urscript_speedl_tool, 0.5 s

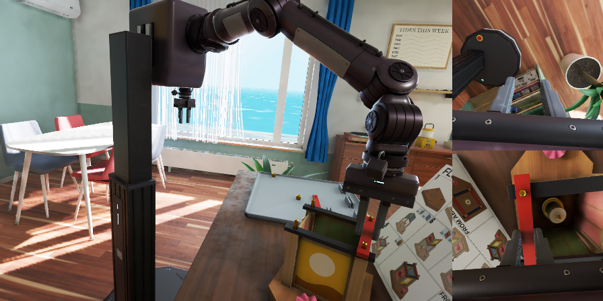R 291 252 439, 0 100 0, -83 0 55, 17. L -211 205 1376, 0 100 0, 70 0 71, 36. Base. Camera 422, 2 25 97, 100 -7 0

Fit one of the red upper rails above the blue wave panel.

speedl(in_tool([0.001, 0.001, 0.000, 0.00, 0.00, 0.00]), a=5) # right
rq_move(181) # right
speedl(in_tool([0.000, 0.000, 0.000, 0.00, 0.00, 0.00]), a=5) # left
rq_move(171) # left
set_base([0.000, 0.000, 0.000])
